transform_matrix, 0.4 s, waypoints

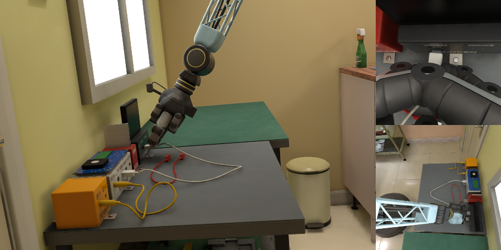R 848 -373 851, 57 -6 -82, -33 -93 -15, 12, tips 0 -24 164, 30 -54 60, 0 11 173, -30 -55 59. Camera 1006 782 1126, -22 -96 -20, -97 24 -10
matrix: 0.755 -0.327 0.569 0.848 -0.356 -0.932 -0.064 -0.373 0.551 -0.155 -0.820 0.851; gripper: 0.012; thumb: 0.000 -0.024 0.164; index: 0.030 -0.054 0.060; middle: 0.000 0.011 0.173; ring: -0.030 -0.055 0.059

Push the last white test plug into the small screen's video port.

matrix: 0.761 -0.311 0.569 0.858 -0.343 -0.938 -0.053 -0.377 0.550 -0.155 -0.820 0.851; gripper: 0.000; thumb: 0.000 -0.013 0.159; index: 0.030 -0.053 0.060; middle: 0.000 -0.004 0.166; ring: -0.030 -0.054 0.058
